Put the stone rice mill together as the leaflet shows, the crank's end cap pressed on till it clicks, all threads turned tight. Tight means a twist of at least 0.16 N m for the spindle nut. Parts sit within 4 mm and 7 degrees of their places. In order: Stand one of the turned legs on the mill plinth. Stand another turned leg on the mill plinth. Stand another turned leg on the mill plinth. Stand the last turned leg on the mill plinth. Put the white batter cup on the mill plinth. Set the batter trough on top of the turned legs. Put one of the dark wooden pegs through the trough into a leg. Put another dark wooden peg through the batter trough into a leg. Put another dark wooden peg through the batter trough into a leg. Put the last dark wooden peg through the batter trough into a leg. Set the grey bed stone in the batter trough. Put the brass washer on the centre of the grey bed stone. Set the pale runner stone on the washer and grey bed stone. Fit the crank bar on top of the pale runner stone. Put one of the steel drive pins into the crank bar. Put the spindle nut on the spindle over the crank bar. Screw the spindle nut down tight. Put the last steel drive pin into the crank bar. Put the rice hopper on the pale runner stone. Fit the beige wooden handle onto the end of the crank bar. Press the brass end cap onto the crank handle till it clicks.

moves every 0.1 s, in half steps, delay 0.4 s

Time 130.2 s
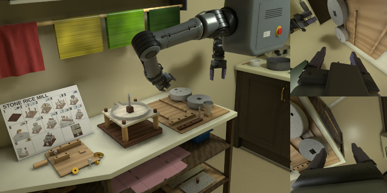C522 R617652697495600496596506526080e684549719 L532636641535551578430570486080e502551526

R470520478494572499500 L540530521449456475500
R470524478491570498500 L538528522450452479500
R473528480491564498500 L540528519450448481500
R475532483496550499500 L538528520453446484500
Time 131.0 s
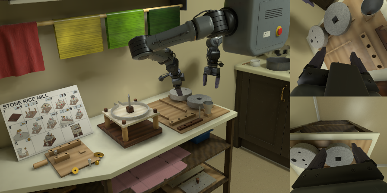C522 R603662687491599493569501428080e673562717 L550649650523588542497544410080e495560559

L535542516464448502500
L530544515478468503500
L521536509490486502500
L509518502
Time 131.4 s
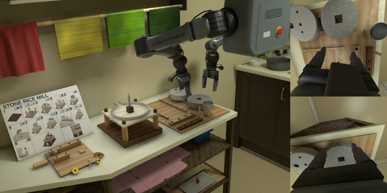C522 R601665686491599492562500421080e671566716 L558656655514597519539512409080e499565586

hold
hold
L500502500
hold
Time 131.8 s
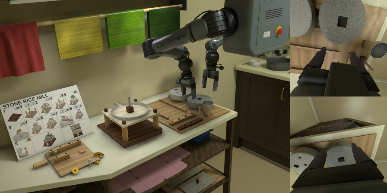C522 R601665686491599492562500421080e670566716 L564664658510599507558500418080e509572602

L500500500
hold
hold
hold
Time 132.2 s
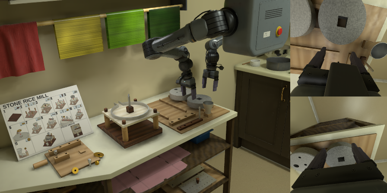C522 R601665686491599492562500421080e670566716 L564665658510599507558500418080e509572602

hold
R500496500 L498496500
hold
L500498500
R500500498
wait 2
R499516502 L500516502500498500500
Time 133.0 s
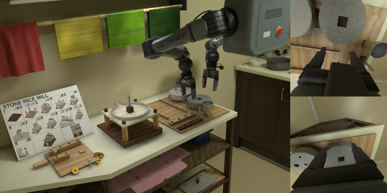C522 R601664686491599493562500421080e671565716 L563664658510599507558500418080e509572602

R499536502 L503536505
R500546500 L503548503
R500548500 L503548503
R498544500500500502500 L502544501e511516504
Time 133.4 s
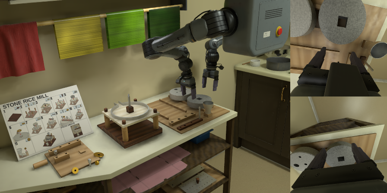C522 R601664686491599493562500421080e670565716 L563664658510599507558500418080e509572602

R498536499 L502536501
R492520494 L507520504
R487506489e481502496 L513504511
R483500490 L516498515
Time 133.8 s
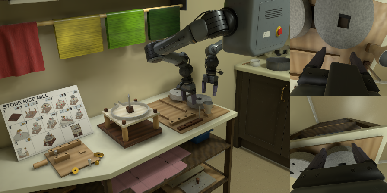C522 R601675686491599492562500421080e669570714 L564675658510599507558500419080e511577603

R481498490 L515500513
R480500484 L522500513500500498500
R476498479 L526500516
L527498518
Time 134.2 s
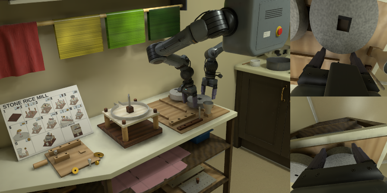C522 R599678684490599493562500421080e667573712 L566678660510599507558500419080e514579605

hold
R476500477
hold
R476498477
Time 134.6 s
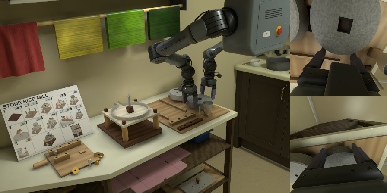C522 R598678684493600495561500421081e664573712 L566679660507600505559500419081e516579607

R476488479 L527486518
R476472479 L527472518
R475442481 L525442521
R470416485 L522416524
R470402485e506452517 L522400524e478454503
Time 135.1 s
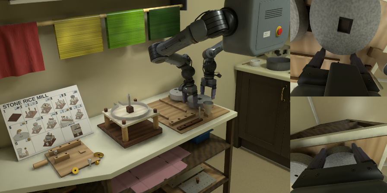C522 R598678684494600495561500421081e663573712 L566679660507600504559499419081e516579608

R473394482 L524394521e479446507
R474390484 L524390523e478426513
R474390484 L524390525e480402519
R471392482492500510500e501428514 L524388523508502490500e483392516
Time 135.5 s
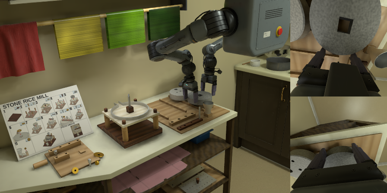C522 R599669684494600496561500421081e664569714 L566670660506600503559499419081e514575608

R473392482e499410513 L524388523e488392509
R473390482e502406508 L526390523510502489500e490402502
R473394482e504404501 L526394523e492414494
R473410482493500512500e505414497 L525410521e498426490
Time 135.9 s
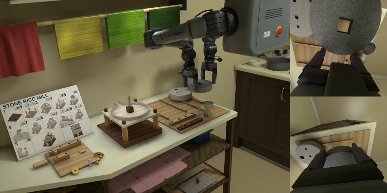C522 R599648684495600496561500421081e665557717 L566649660506600503559499419081e510558612

R473432482e507436496 L524430523e502448491
R473458482e507466496 L525458521
L525478521
R473488482
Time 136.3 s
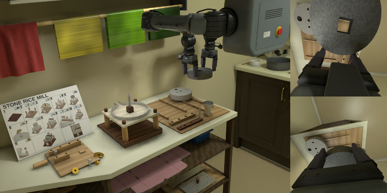C522 R599627684495600496560499420081e664536719 L566627660506600503558499418081e509536613

hold
hold
hold
hold
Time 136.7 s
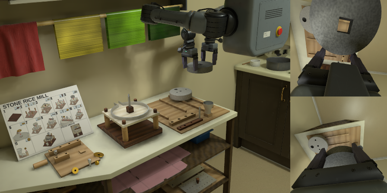C522 R599619684495600495560499420081e664527718 L566619660506600503558499418081e509529613

B500502500
B500508500
B499516500
B499524500
B498532500
B498539500
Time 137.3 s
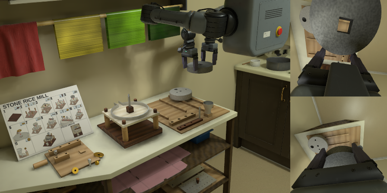C522 R599619683495600496560499420081e664527718 L566619660506600503558499418081e509529612

B498546500
B497552500
B497557500
B497561500
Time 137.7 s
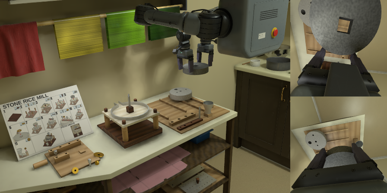C522 R589619676495600496560499420081e656527711 L556619653506600503558499418081e501529606

B497564500
B496566500
B496568500
B496568500
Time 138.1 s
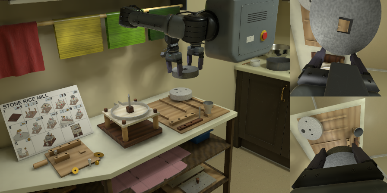C522 R570619661495600495560499420081e638527697 L538619637506600503558499418081e483529592

B497568500
B497567500
B497564500
B497560500
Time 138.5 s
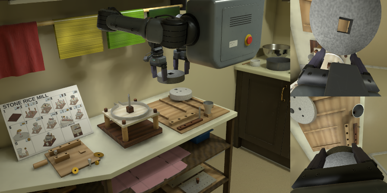C522 R547619642495600495560499420081e615527679 L514619619506600503558499418081e460529574

B497556500
B497551500
B497545500
B498538500
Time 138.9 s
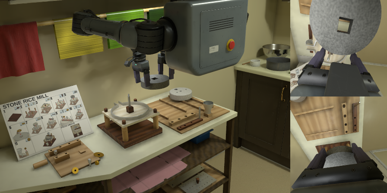C522 R523619624495600495560499420081e592527660 L491619600506600503558499418081e436529555

B499531500
B499523500
B499515500
B499507500
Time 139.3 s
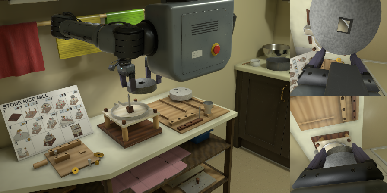C522 R506619610495600495560499420081e573527646 L473619586506600503558499418081e418529540

hold
hold
hold
hold
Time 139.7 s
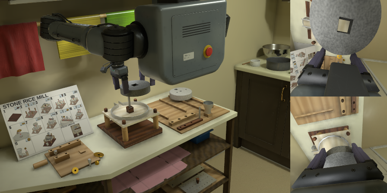C522 R499619604495600495560499420081e565527639 L466619581506600503558499418081e409529534

R455492494 L508490533
R438496507 L490496544
R427500511495498514500 L479500550510500491500
R429506511 L481506550
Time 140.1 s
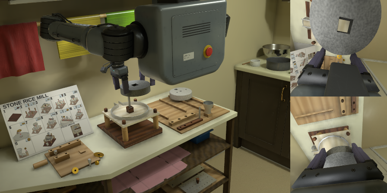C522 R499619604495600496560499420081e565527639 L466619581506600503558499418081e409529533

R443526501 L495524540
R459546491 L511544530
R472558484 L524558521510502489500
R474558484e497536503 L525556521
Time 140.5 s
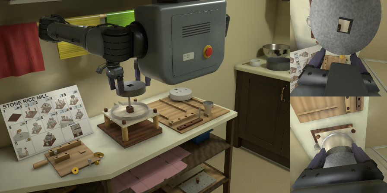C522 R492621609495600496560500420081e560528638 L459622586505600503558500418081e408530532

R472546484 L524546521
R472532484 L524532521
R473512482 L525512521
R474494484495498512500 L525496521
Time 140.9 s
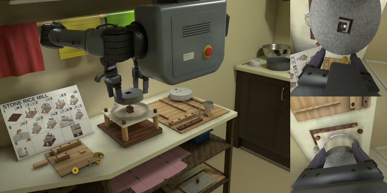C522 R489634611494600496560500420081e556535638 L456634588505600504557500418081e408537533

R472488484
L524486521
hold
R474486484
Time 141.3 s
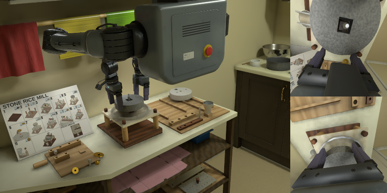C522 R489642611494600496560500420081e554540637 L456643587505600504557500418082e409543534

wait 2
R473494482 L525494521
R473504482 L525504519
R473512482 L525510519
R473514482 L525514521e503510503
R474516484 L525516521
